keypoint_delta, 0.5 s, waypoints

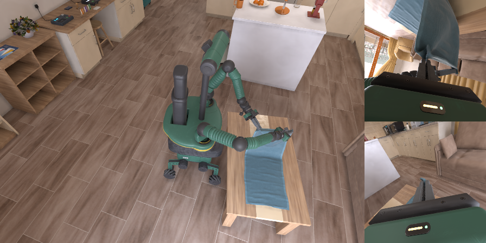R 845 1344 1028, 81 37 46, 49 0 -87, 5. L 610 1343 1068, 48 40 -78, 84 3 54, 3. Base. Camera 2103, 0 76 64, 100 0 0

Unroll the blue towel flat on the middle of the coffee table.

R517625643499521486493522493 L522617629487537514495537519 B500500500
